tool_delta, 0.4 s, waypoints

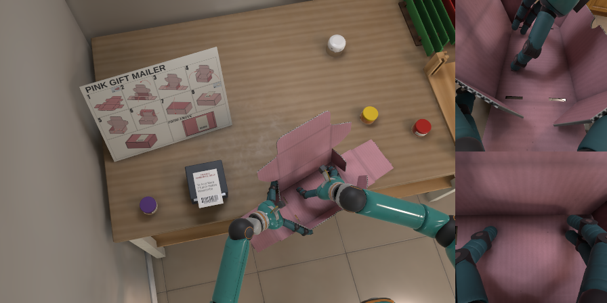R 282 1324 376, -25 85 46, 84 -5 54, 95, tips 0 -56 146, 12 56 147, -12 56 146. L 209 1305 299, 73 50 46, 52 2 -85, 126, tips 0 101 126, 12 -100 130, -12 -80 143. Base. Camera 2146, 0 94 34, 100 0 0

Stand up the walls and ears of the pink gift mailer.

R488499513500497499485t500505501i500500499m500484502 L500506503499500500500t500480513i500519512m500523508 B500500500
